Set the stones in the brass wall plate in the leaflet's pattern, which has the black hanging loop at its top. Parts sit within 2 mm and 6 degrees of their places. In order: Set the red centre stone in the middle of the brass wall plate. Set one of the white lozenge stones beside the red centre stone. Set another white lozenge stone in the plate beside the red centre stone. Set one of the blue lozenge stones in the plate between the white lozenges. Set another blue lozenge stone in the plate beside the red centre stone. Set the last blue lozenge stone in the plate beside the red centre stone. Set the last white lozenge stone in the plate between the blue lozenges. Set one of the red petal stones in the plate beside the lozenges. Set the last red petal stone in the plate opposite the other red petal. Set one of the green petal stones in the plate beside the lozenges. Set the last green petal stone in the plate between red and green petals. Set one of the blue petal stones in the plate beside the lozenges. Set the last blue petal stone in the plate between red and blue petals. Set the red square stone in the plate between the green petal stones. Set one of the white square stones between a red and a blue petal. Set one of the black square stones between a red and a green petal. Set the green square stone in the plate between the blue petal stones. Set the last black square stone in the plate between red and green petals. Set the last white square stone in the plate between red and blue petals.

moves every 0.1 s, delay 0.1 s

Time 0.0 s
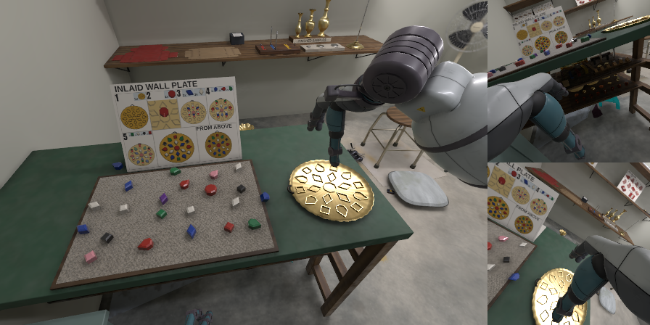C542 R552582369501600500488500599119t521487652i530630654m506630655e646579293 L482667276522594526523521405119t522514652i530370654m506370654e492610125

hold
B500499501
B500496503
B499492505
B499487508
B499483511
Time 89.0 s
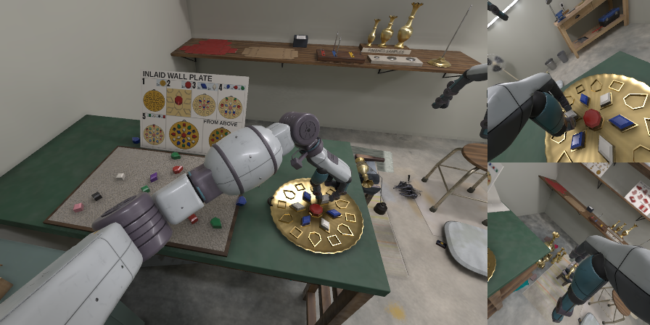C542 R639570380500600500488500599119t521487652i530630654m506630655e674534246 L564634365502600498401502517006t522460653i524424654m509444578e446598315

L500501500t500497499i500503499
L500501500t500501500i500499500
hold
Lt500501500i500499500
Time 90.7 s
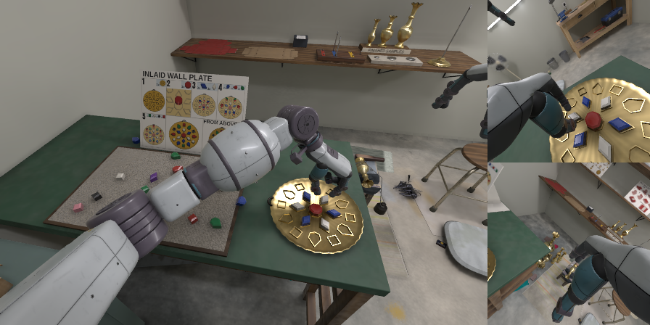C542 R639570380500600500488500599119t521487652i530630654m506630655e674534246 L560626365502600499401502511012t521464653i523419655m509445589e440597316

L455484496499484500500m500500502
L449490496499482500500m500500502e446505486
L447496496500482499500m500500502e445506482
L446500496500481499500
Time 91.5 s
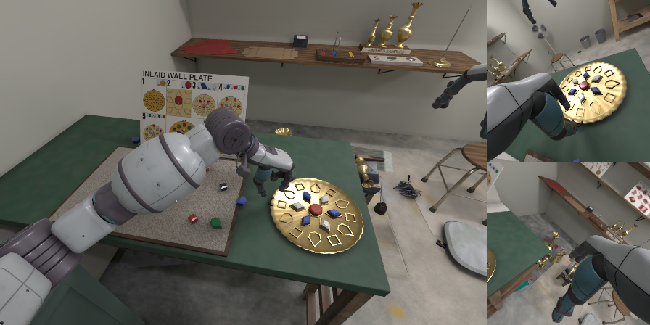C542 R639570380500600500488500599119t521487652i530630654m506630655e674534246 L516622361503600500409503458019t521469653i523414655m509446593e398603298

L447500496500481500500
L447501495500481501500
L446500495500482501500
L446500495500482500500e462495468
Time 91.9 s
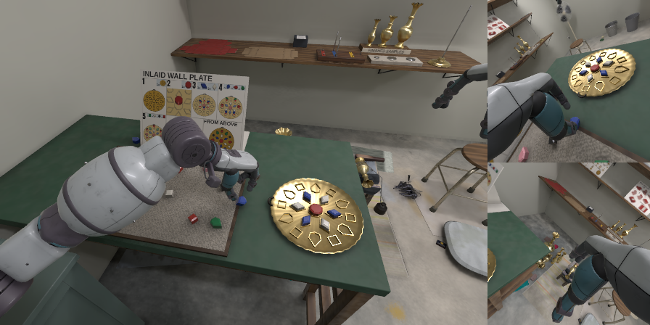C542 R639570380500600500488500599119t521487652i530630654m506630655e674534246 L493622359503600501424503435019t521469653i523414655m509446593e381603284

L446501495500481500500e464493467
L446500496500481501500
L447500496500481501500
L447501496500481500500
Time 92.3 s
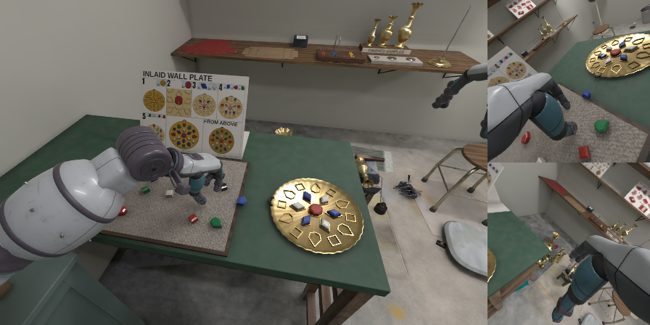C542 R639570380500600500488500599119t521487652i530630654m506630655e674534246 L471622357502600502445503416019t521469653i523414655m509446593e367601269

L446501495500481500500
L446500495500481501500
L446500495500481501500e475485469
L447501496500481501500e476483469
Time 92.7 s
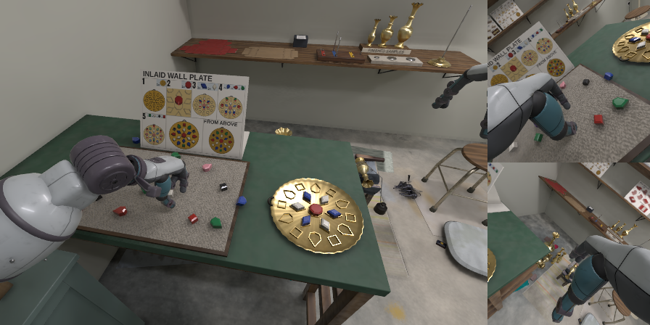C542 R639570380500600500488500599119t521487652i530630654m506630655e674534246 L448622354502600503471503404019t521469653i523414655m509446593e355596254

L447501496500481501500
L447502496500481501500
L447505496500481501500
L453509496500483500500
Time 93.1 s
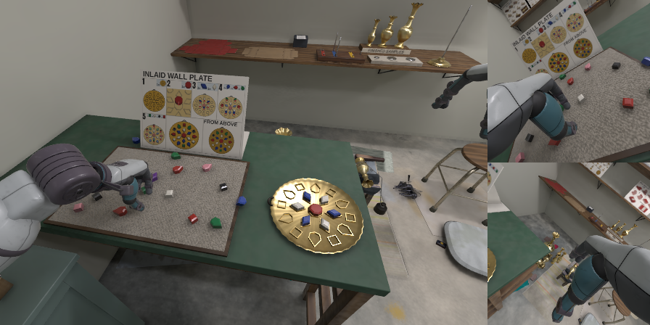C542 R639570380500600500488500599119t521487652i530630654m506630655e674534246 L425623353501600503499504400019t521469653i523414655m509446593e347589241

L460512496500486501500
L471512498500490501500
L481510499500493501500
L490506500500496501500
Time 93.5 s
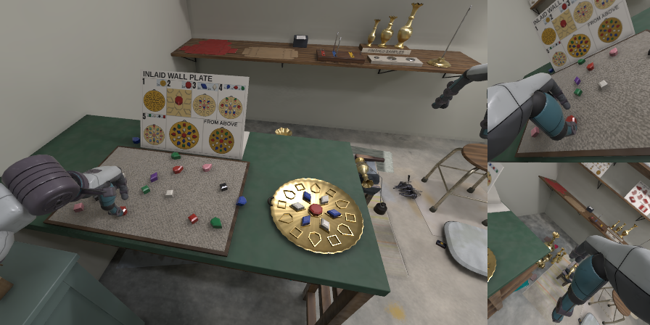C542 R639570380500600500488500599119t521487652i530630654m506630655e674534246 L412627351500600504515504401019t521469653i523414655m509446593e344587233

L496503500
L499501500500499500500
hold
hold
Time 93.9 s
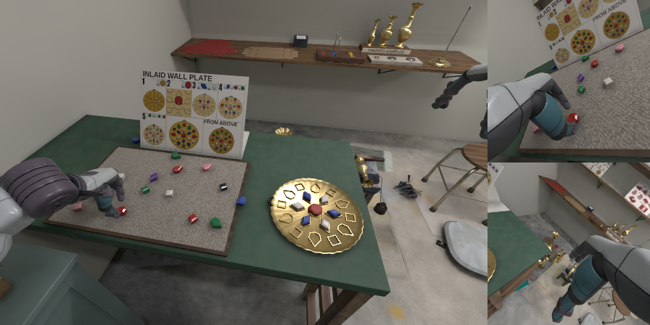C542 R639570380500600500488500599119t521487652i530630654m506630655e674534246 L410628351500600503517504402019t521469653i523414655m509446593e344587233

L500503500500499501500
L500506500500498501500e500501501
L500510500500498500500
L499511500500498500500
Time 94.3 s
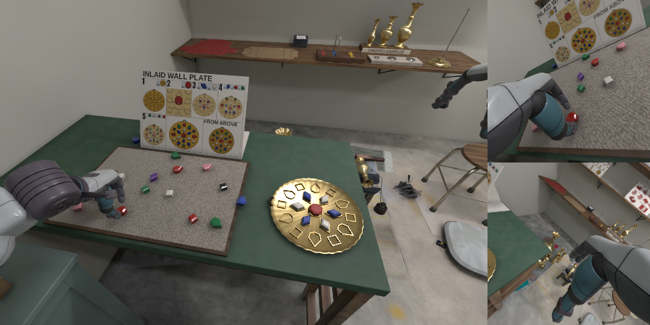C542 R639570380500600500488500599119t521487652i530630654m506630655e674534246 L410630351499600504519504402019t521469653i523414655m509446593e344587233

L500510499
L500506500t500499500i500501500
L500504500t500496500i500505500
hold
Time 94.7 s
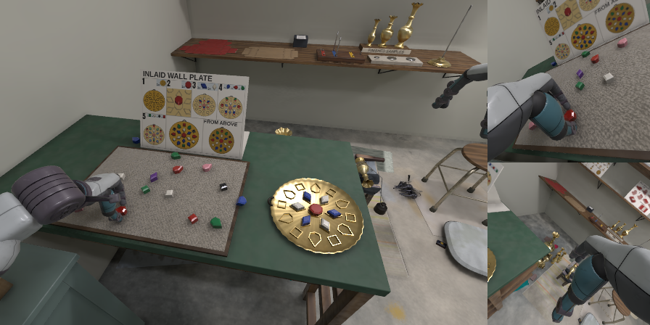C542 R639570380500600500488500599119t521487652i530630654m506630655e674534246 L410633351499600503520504402018t521469653i523415655m509446593e345588233

Li500505500
Lt500496500i500505500
Li500505500
Lt500496500i500505500
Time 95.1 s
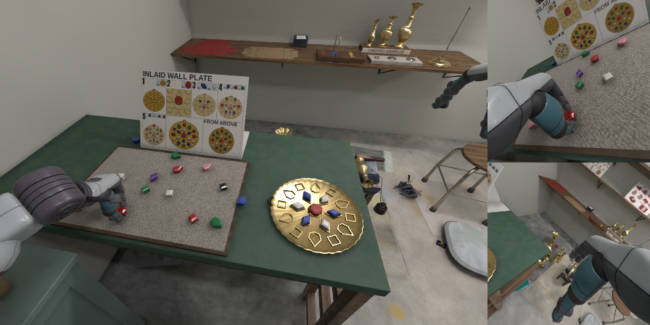C542 R639570380500600500488500599119t521487652i530630654m506630655e674534246 L410633351499600503520503402012t521466653i523421655m509446593e344588233

L500498500t501500500i500501500
L500494500t501495499i501505499m500500499
L500488501t501491498i502509497m500500496
L500485500t500491498m500501496
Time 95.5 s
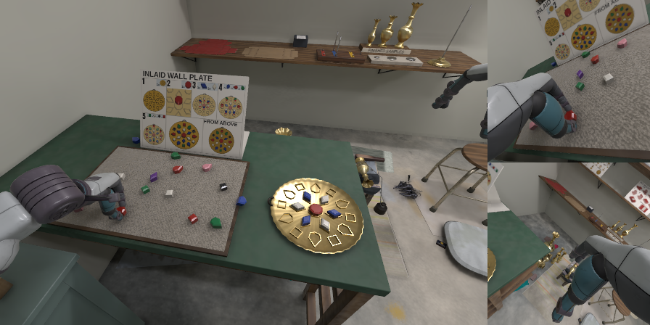C542 R639570380500600500488500599119t521487652i530630654m506630655e674534246 L410631351499600503520504402011t522465653i524423655m509446592e344588233

L500489500t500495499i500504499m500501496
Lm500500496
Lm500500496
Lm500500496
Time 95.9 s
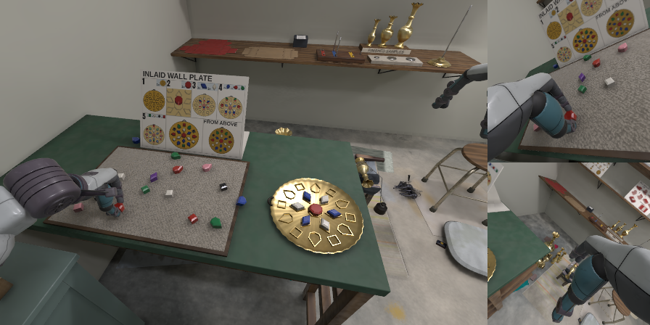C542 R639570380500600500488500599119t521487652i530630654m506630655e674534246 L410628351499600503520504402011t521465653i523423655m509446587e344587233

L501499500
L509495501500504500500m500499497
L520491503500508500500
L534493506500512501500
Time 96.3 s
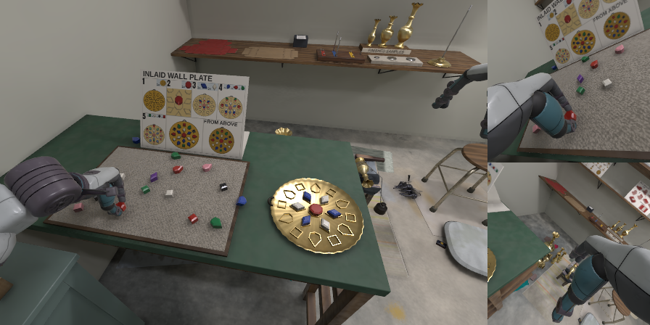C542 R639570380500600500488500599119t521487652i530630654m506630655e674534246 L414626352499600504515504401011t521465653i523423655m509446583e345588236

L544497508500516500500
L550500508500518500500e516514528
L551499509500519500500i501505499m500500499
L553500508500520500500
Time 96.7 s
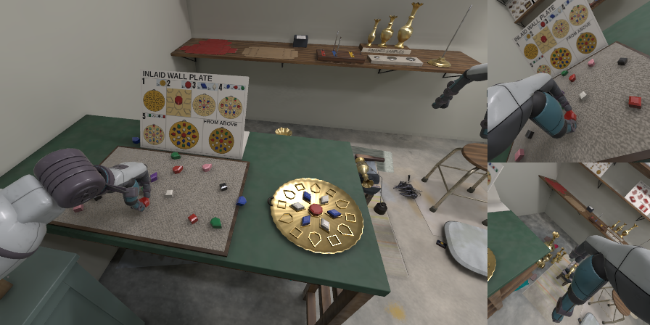C542 R639570380500600500488500599119t521487652i530630654m506630655e674534246 L434626355499600504490503401011t521465653i523423655m509445582e351594247

L553500508500520500500t501494499i501506498m500499498
L553500508500519500500t501493499i501507498m500499498
L552499509500519499500t501492498i501508498m500499498
L553500509500520499500t501493498i501506498m500500498e524507533
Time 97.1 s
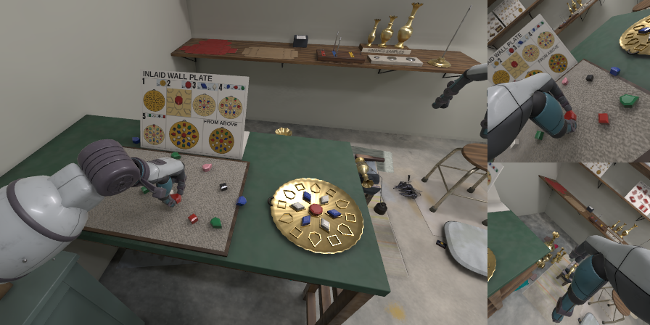C542 R639570380500600500488500599119t521487652i530630654m506630655e674535246 L459626359500600503458503409011t521465653i524423655m509444580e362600261

L553500509500520500500t501492498i501507498
L552500509500519500500t501491498i501509497
L552500508500519499500t501490497i501510497
L552499508500519499500t501489497
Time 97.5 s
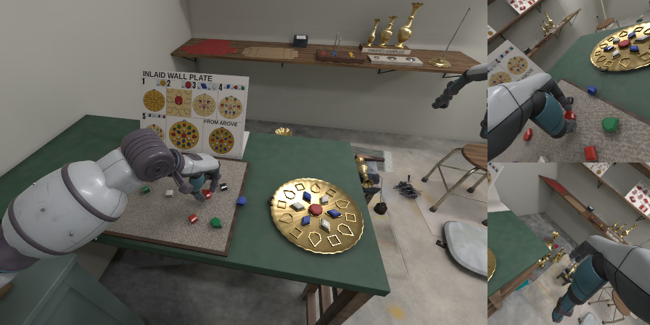C542 R639570380501600500488500599119t521487652i530630654m506630655e674535246 L479626363500600503437503423011t521465653i524423654m509444579e374603276

L553499508500519500500
L553500509500520500500
L553500509500520500500
L552500509500519499500
